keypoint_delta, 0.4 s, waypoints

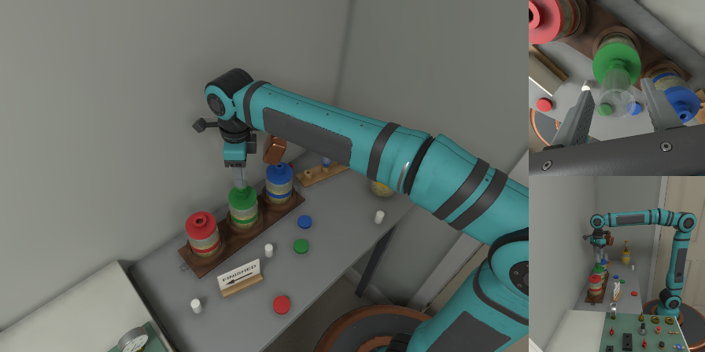R -72 587 558, 0 100 0, 3 0 100, 52. Camera 1595, -1 73 68, 100 2 0

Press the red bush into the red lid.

R514464504483500503496499502
